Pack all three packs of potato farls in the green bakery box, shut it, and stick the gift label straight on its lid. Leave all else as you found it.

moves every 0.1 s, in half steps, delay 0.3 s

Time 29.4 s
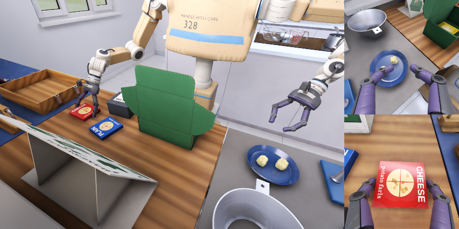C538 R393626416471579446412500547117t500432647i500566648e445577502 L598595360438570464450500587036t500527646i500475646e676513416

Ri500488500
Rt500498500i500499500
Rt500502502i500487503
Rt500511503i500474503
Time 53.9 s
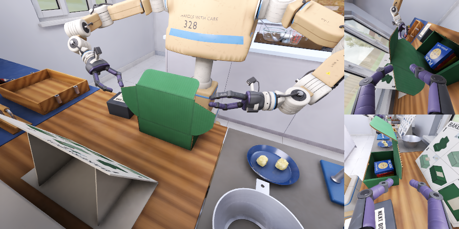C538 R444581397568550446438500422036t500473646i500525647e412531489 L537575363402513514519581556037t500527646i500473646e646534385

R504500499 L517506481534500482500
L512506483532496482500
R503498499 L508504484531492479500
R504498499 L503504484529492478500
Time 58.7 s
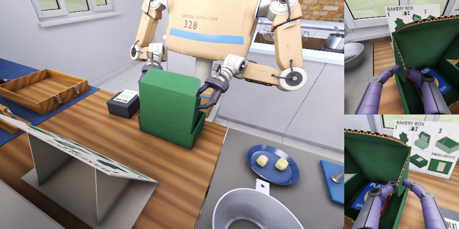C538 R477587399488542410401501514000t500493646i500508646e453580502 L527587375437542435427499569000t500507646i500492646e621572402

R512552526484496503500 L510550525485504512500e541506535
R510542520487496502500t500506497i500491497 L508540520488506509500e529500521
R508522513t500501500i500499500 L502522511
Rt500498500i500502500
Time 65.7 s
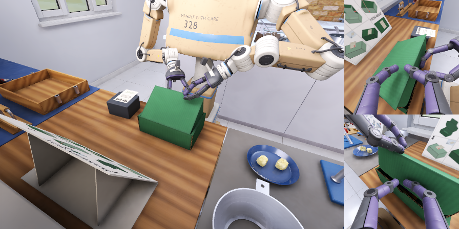C538 R511599408518550415402500480008t500486646i500511646e461583508 L517586390422562498498500600012t500514646i500486647e626546381

R509500518498504499500i500508503 L505528517498494499500
R508498520i500507503 L506524513t500503501
R505496510
Ri500502500
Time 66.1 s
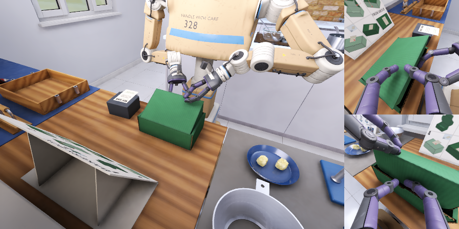C538 R511603409512550414401500486010t500486646i500513646e467584510 L518590393422562493490499600011t500513646i500486647e627551384

Ri500498499
Ri500497498
R492494512t500489500i500507498 L500506506500498500500
R474486531498502499500t500487500i500509499 L501522509500494500500
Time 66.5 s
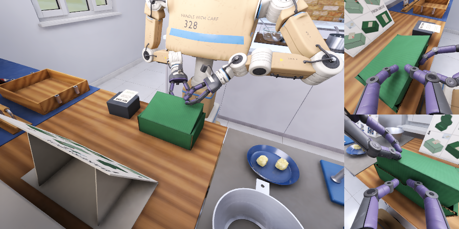C538 R512603411511550414401500487016t500486646i500519648e469585512 L519594394422562491489500599012t500514646i500486647e628553386

R453478549494504500500t500489500 L502532511500492500500
R433474563492504499500 L502534511500492500500t500502501
R429478564492500506500e416458557 L501530509500492500500t500502501
R438486550488494515500 L500524506498492499500
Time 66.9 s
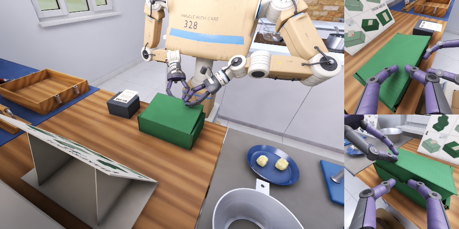C538 R509602415510549413401500488031t500476646i500523646e467584515 L519597395422562490486500599012t500515646i500486647e629555388

R449494535487486525500 L499522504498494499500
R457500532486482529500 L501520503499494502500
R458502530486482529500 L501516503
R456504529486480529500 L501510503500498500500
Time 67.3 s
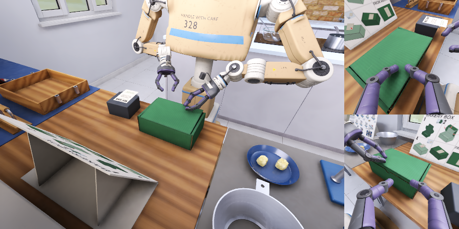C538 R495598426509543410401492486036t500473646i500526647e452576526 L519603396423562485481500598013t500515646i500486647e630560393

R454504528487480530500 L502494501t500501500
R454504528487482530500 L506476494
R454504528486482529500 L512456477t500499500
R454504528485480531500 L519444452501500496500e504442453
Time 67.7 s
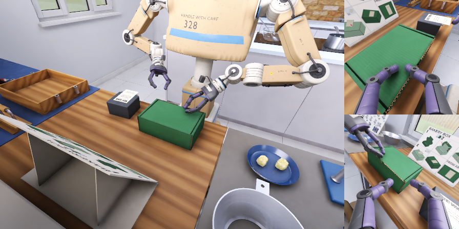C538 R486599432514537408408470474036t500473646i500526647e437564531 L519606396423562484479500598014t500516647i500486647e630563396

R457504527485480531500 L525450428501500492500e502430446
R455504526487482531500 L527462410501500490500e504430453
R455504526487482530500 L526476407504500489500
R456504529486482529500 L522482419503500491500
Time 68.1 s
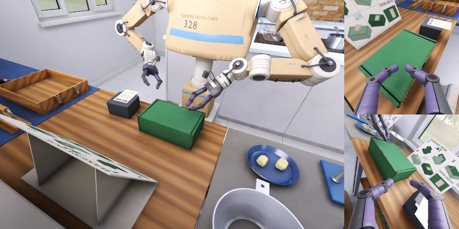C538 R476600438519531407422448466036t500473646i500526647e427552534 L522597389424563484479500598013t500515647i500486647e631557390

R456504529486482529500 L518486443503500492500
R454504528487482531500 L510492472
R455504526487482530500
R457504527486482529500
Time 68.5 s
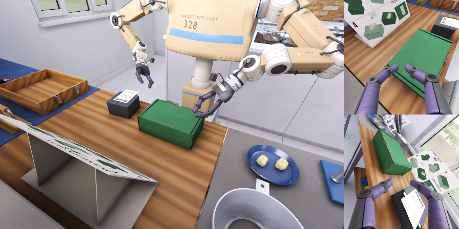C538 R466601444525527407440429463036t500473646i500526647e422542535 L527593371429569485479500598013t500515647i500486647e632545383

R457504527486480529500
R457502527487482530500
R455502525487482530500
R460502524488484528500
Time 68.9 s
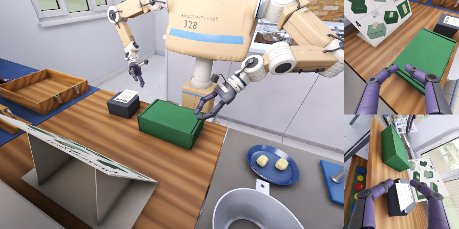C538 R457602449533524409462415464036t500473646i500526647e419535535 L527593369430570485479500598013t500515647i500486647e632543382

R467502520490486522500
R485500512
R499498504499498504500
hold
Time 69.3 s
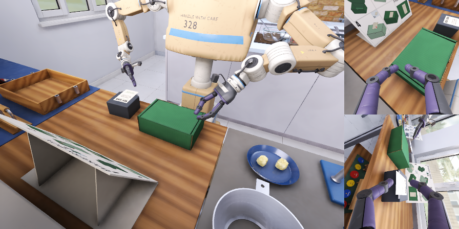C538 R447603455539524411485406468036t500473646i500526647e418531535 L527593369430570485479500598013t500515647i500486647e632543382

hold
hold
hold
R503498499 L504498499
R503498497
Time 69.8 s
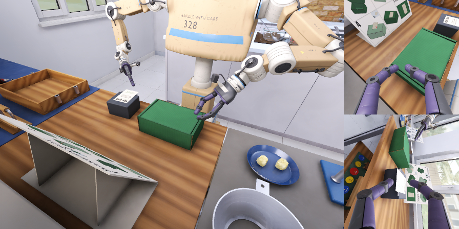C538 R446603455540524412489405469036t500473646i500526647e417531535 L527593369430570485479500598013t500515647i500486647e632543382

hold
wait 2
R504514482t500501500i500498500
R505530461t500505499i500492498
R507532451t500504500i500495500
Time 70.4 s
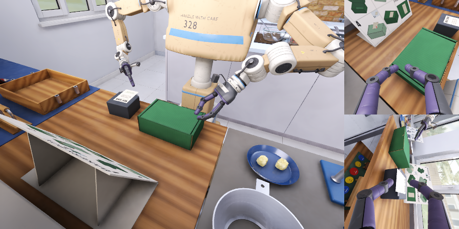C538 R446603455540524412489405469036t500473646i500526647e417531534 L528593369430570485479500598013t500515647i500486647e632543382

R505522455t500504500i500496500
R505514457t500503501i500497501
R505508461t500504500
R506502477t500503499i500494498
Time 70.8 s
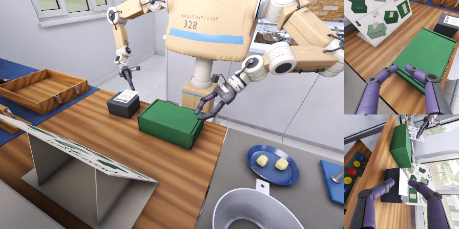C538 R447609448541523412489405470028t500477645i500521646e419538533 L527593369430570485479500598013t500515647i500486647e632543382

Rt500501500i500499500
R502496501t500505499i500493498
Rt500503501i500498501
Rt500504501i500497501
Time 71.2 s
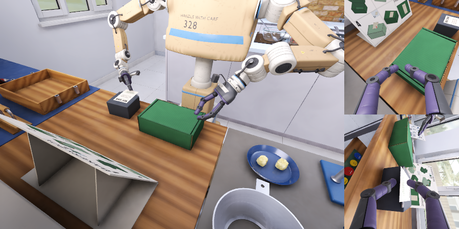C538 R448611441540524412489405470021t500481646i500518646e420543530 L527593369430570485479500598013t500515647i500486647e632543382

Rt500503501i500498501
Rt500505500i500496500
Rt500506500i500495500
Rt500506500i500495500
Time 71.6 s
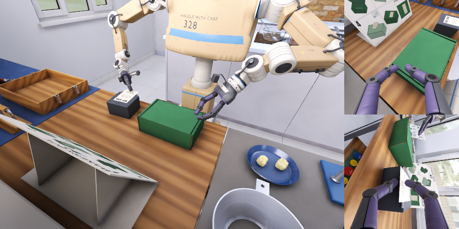C538 R448611440540524412489405469014t500484646i500515646e420542530 L528593369430570485479500598013t500515647i500486647e632543382

Rt500505500i500496500
Rt500505500i500495500
Ri500495500
Rt500503498i500496498
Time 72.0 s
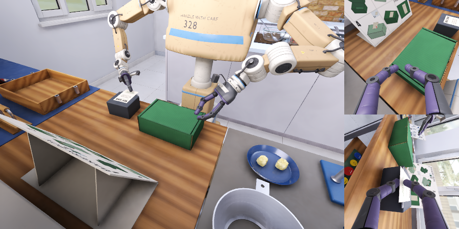C538 R448611440540524412489405469003t500490646i500510647e420542530 L528593369430570485479500598013t500515647i500486647e632543382

Rt500507496i500489494
Rt500512493i500483490
Ri500482490
Rt500512494i500482491
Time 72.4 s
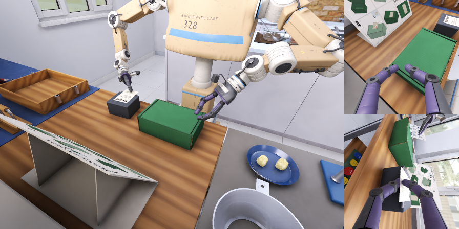C538 R448611441540524412489405469000t500493647i500508647e420542530 L527593369430570485479500598013t500515647i500486647e632543382

hold
R502488505
R504470508
R506446513
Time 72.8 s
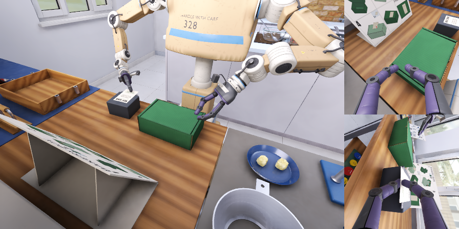C538 R448611440540524412489405469000t500495645i500507646e420542530 L528593369430570485479500598013t500515647i500486647e632543382

R509422518
R520414503496502499500
R540416478493504495500
R556428454489504494500
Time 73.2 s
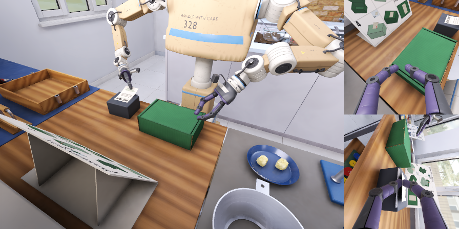C538 R448605442540524412489406469000t500495645i500507646e418537531 L527593369430570485479500598013t500515647i500486647e632543382

R566442438487506493500
R571456430487506493500e509560475
R574466428487506493500
R579476426493506495500
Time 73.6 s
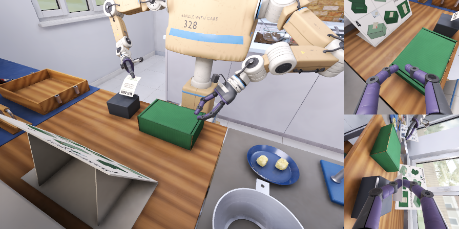C538 R455589438538520410486405473000t500495645i500507646e416529532 L528593369430570485479500598013t500515647i500486647e632543382

R578486428504504499500
R581496427514502503500 L501498503498502499500
R580506429516502503500 L499498504496508499500
R580512429515502505500 L494502506496516501500
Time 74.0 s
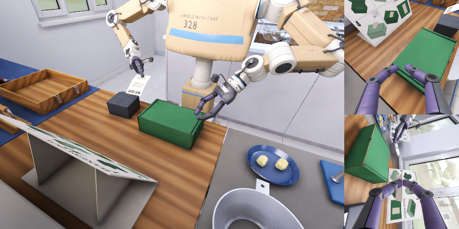C538 R470582422535511407481404481000t500495645i500507646e419544526 L528593369430570485479500598013t500515647i500486647e632543382

R578516430515502505500 L488504511493526502500
R576522435514502503500 L483506513491534501500
R568528452513502500500e552546431 L481504512489536500500
R557536471511500498500e543532449 L480504514491536501500
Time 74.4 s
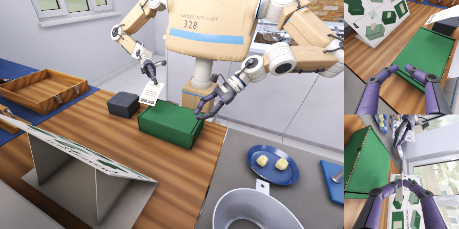C538 R486583406533521408482405473000t500495645i500507646e426560513 L527593370429570488484502599013t500515647i500486647e632543382

R545538486510500497500e534522470 L481504512491534501500
R534540501513500494500e525516483 L480506514489536500500
R521536514515500493500 L481504512490536499500
R510532519518500491500 L480504514492534499500
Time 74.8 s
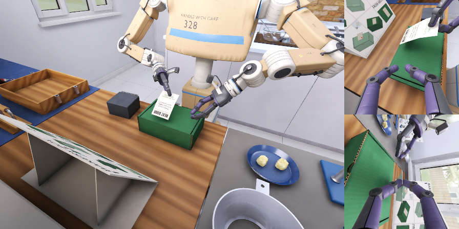C538 R501590395532529410482408465000t500495645i500507646e437571499 L523595372427569501510508599013t500515647i500486647e628543380

R506526519520500492500 L481502512492530499500
R505518515515500493500 L488504509494522500500
L494500504
R502500505503498499500
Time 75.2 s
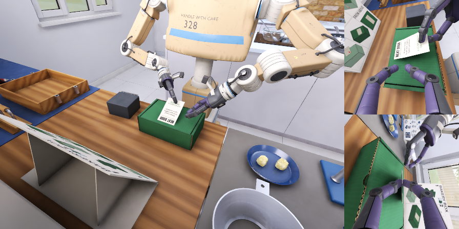C538 R506598396533536413478413456000t500495645i500507646e441573497 L519596375429569515534515593013t500515647i500486647e621542378

R501498503 L501496503
hold
hold
L501498503500502500500
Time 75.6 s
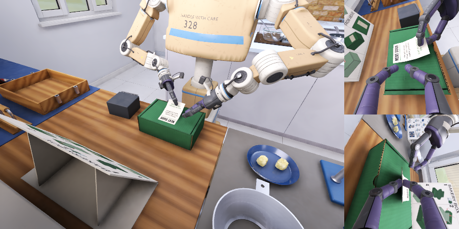C538 R507601398535541416475417449000t500495645i500507646e440573497 L517597376431570520543517588013t500515647i500486647e617541377

hold
R499498504
hold
hold
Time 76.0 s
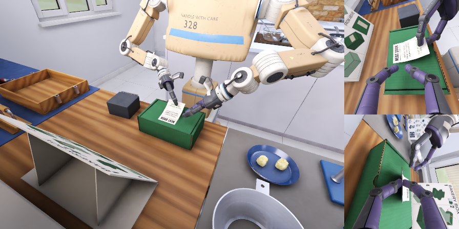C538 R507601398535541416475418449000t500495645i500507646e440573497 L517597376431570520544517588013t500515647i500486647e617541377

R501496503
hold
Rt500508496i500486493 L496498501
Rt500503499i500495498 L475500500
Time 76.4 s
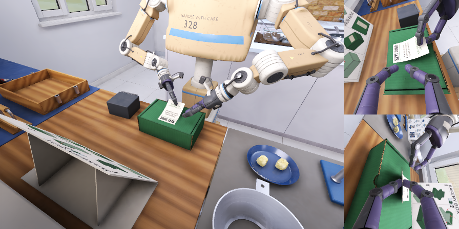C538 R506601398535541416475417449000t500495645i500507646e440573497 L517597376431570521544517588013t500515647i500486647e617541377

Rt500499500i500501500 L449504499
Rt500497500i500503500 L433506498
Rt500495500i500505500 L433508498
Rt500490500i500508500 L447512500
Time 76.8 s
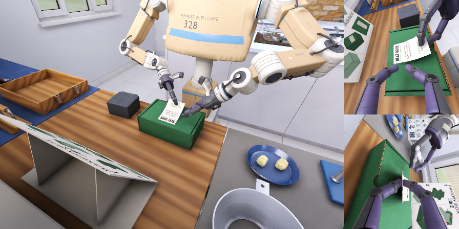C538 R506600398535541416475417449000t500495645i500507646e440573497 L515598376431569521544517588013t500515647i500486647e615541377

Rt500490501i500505501 L461518501
Rt500491501 L474522501
Rt500494500 L480524502
Rt500496500 L490516503
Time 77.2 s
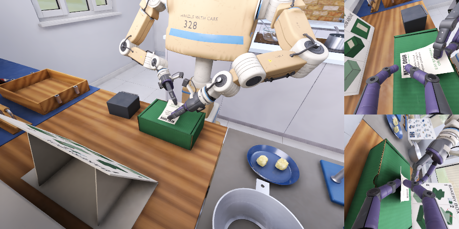C538 R506601398535541416475418449005t500490645i500512646e440573497 L501600375431570521544517588013t500515647i500486647e601542377

Rt500498500 L499506508
Rt500500501 L510504519e513502498
R503498503t500502501 L517504531t500502500
R503498503t500503500 L521504537
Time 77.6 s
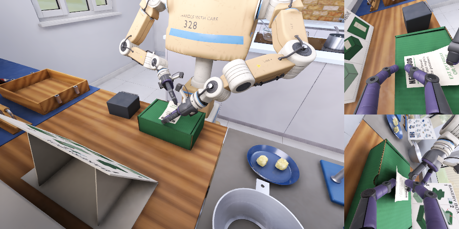C538 R506600398535541416475418449017t500480646i500515647e440573497 L497605375431569521544517588012t500514646i500486647e596544379

Rt500503500 L522504540t500505501
R503500503t500503500 L520504539t500506502
R502500505t500502500 L519504536
L516506527t500507503
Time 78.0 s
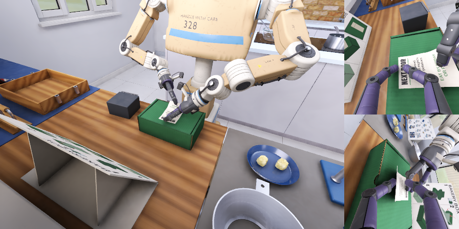C538 R506601398535541416475417449016t500481647i500515647e440573497 L499605380431569520544518588009t500511644i500486647e600545379

Rt500502499 L511506517t500508504
Lt500509504
Lt500510504
Lt500512504
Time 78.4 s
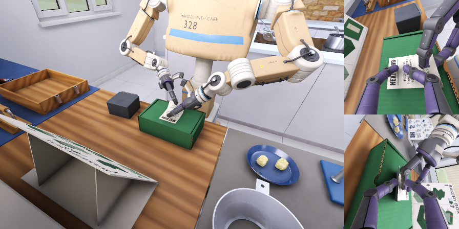C538 R507601399535541416475417449015t500483647i500515647e440573498 L502605386431569520543518588008t500511644i500486647e604547379

Rt500503499 Lt500512504
Lt500513504
Rt500502499 Lt500513504
Lt500513504
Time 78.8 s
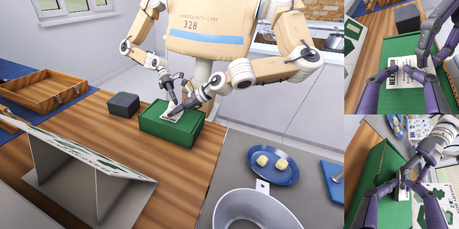C538 R507601399535541416475417449014t500484647i500515647e440573498 L502605386431569520543518588008t500510644i500486647e605547379

Lt500513504
Rt500502499 Lt500513504
Lt500513504
hold
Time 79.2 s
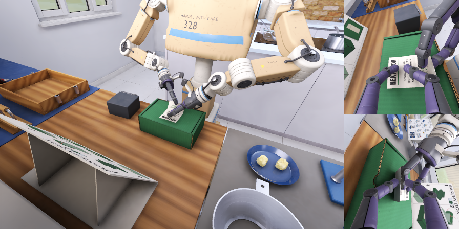C538 R507601399535541416475417449013t500485646i500515647e440573498 L502605386430569520543518588010t500512645i500486647e605547379

Lt500514505
hold
Rt500501499
L505508510t500514504
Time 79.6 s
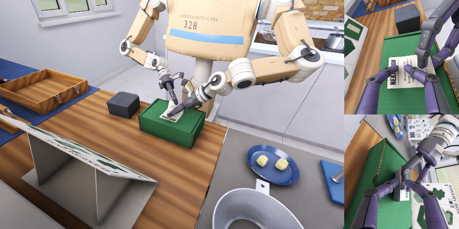C538 R507601399535541416475417449013t500485646i500515647e440573498 L502605386430569520543518588011t500513645i500486647e605547379

L505502510
R502498505t500501500 L505494510
R504500508 L506494508
L506498508498500499500t500506501
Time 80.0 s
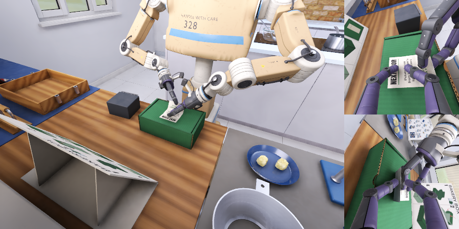C538 R507601399535541416475417449013t500485645i500515647e440573498 L502605386430569520543518588012t500514646i500486647e605547379

R502498505 L504504508t500501500
L502508505t500498499
L503512503t500497499
R501496503t500501500 Lt500496499
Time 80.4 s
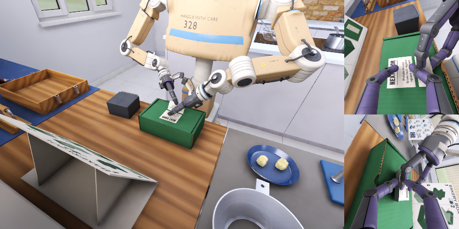C538 R507601399535541416475418449014t500484646i500515647e440573498 L503604387431569520544518588023t500525649i500486647e605547379

L503512499t500495499
Lt500495499
Rt500499500 Lt500495499
Lt500494499
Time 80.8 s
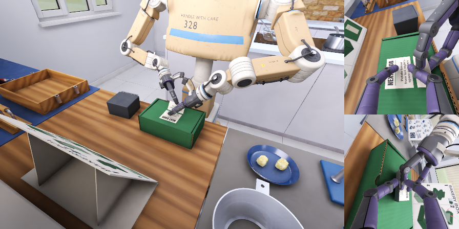C538 R507601400535541416475417449013t500485646i500515647e440573498 L503605388431569521544517588019t500521647i500486647e605548380

Lt500494499
Lt500495499
L503508499t500496499
hold
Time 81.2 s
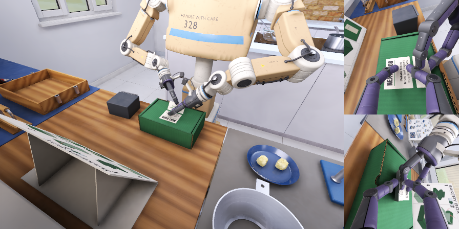C538 R507601400535541416475417449014t500484646i500515647e440573498 L503605388431569521544517588016t500518647i500486647e605548380

Lt500497500
hold
hold
R505492515 L503504499
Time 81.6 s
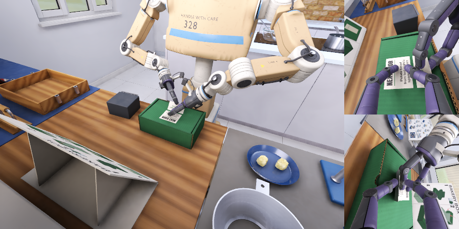C538 R507601400535541416475417449014t500484646i500515647e440573498 L503605388431569521544517588012t500514645i500486647e605548380

R507486528 Lt500500501
R507482534 L504504501
R500482536t500495500i500506500 L506504506t500501501
R475480536498498499500t500488500i500513500 L511504517
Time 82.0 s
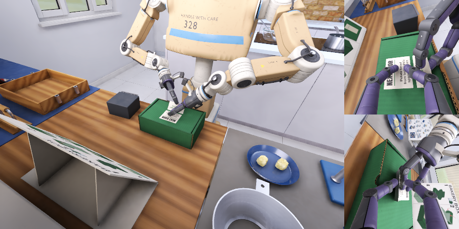C538 R507601401535541416475418449014t500484646i500515647e440573499 L503605388431569521544517588010t500512646i500486647e605548380

R449480537496496501500t500488500i500513500 L516504527t500504501
R427478540494496500500 L519502536t500506501
R413476542492494499500 L521502541t500507502
R410476540492494499500e430406548 L522502540t500508502
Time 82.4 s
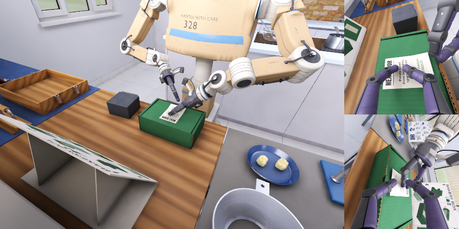C538 R506597408536541416475417449023t500479646i500519647e437572505 L503605389431569520544518588007t500509645i500486647e606548380

R408478540494494500500 L522502535t500507502
R410478538494494500500 L515502524t500507502
R412478539492494499500 L509500512t500507502
R420480535492494499500 L512478502
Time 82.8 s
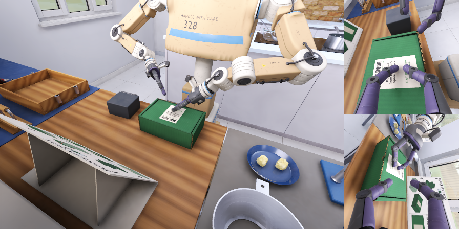C538 R488593416539537416477415452040t500471646i500528647e423555516 L507606396431569520543518588009t500511645i500486647e610551381

R435484528494496500500 L521454495t500513502i500494500e516470484
R464488517 L545448480505490504500t500514500i500486500e551468488
L573456468511480506500t500509499
L590466462513476507500
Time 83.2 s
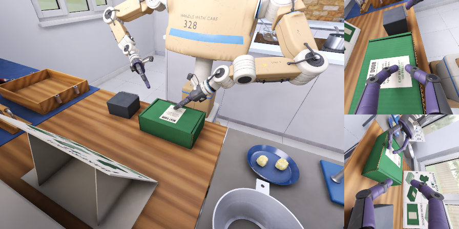C538 R469589424542533416479413455040t500471646i500528647e415536525 L509604399431570520544518588015t500518647i500486647e612551381

L595472459513474507500
L593478459512472508500t500499500
L594478457512472508500
L593478459512474508500
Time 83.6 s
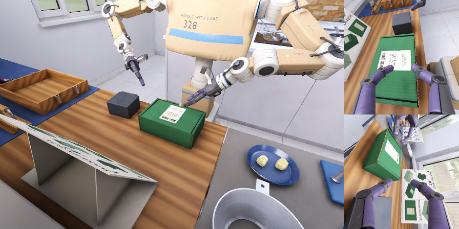C538 R465587426543532415479412457040t500471646i500528647e415532527 L522595393427567515532514594039t500529646i500473647e628545381

L593480459514472509500
L584482462512474508500
L568484471509480505500
L540490482
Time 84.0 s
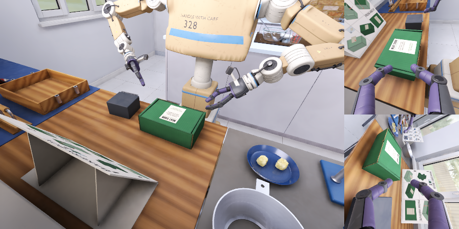C538 R465587426543532415479412457040t500471646i500528647e415532527 L541590383421562505512507599040t500528646i500472647e650538390

L513496494501496503500
L503498499
R499498502 L501498503500500500500
hold
